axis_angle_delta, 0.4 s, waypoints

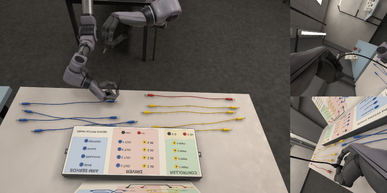R 647 -5 87, -38 91 -19, 86 27 -44, 0, tips 15 35 108, 22 55 109, 5 45 62, -12 43 55, -28 40 51. L 708 -9 417, 50 -51 -70, 13 84 -53, 5, tips 15 -36 124, 21 -56 126, 5 -55 125, -11 -49 122, -29 -51 110. Base. Camera 1261 97 839, -61 3 -79, -1 100 4

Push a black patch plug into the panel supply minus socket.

right position: -0.2 1.1 -1.0; rotation: 0.44 0.87 -0.22 2.3; gripper: 0.0; thumb: 0.0 -0.1 0.0; index: 0.0 0.1 0.0; middle: 0.0 0.0 0.0; ring: 0.0 0.0 0.0; little: 0.0 0.0 0.0
left position: 0.3 -1.6 1.2; rotation: -0.07 -0.89 -0.45 2.2; gripper: 0.0; thumb: 0.3 -2.3 -0.9; index: -0.1 1.5 -0.6; middle: 0.0 0.8 -0.4; ring: 0.0 0.0 0.0; little: -0.1 -0.1 0.0
base: 0.0 0.0 0.0
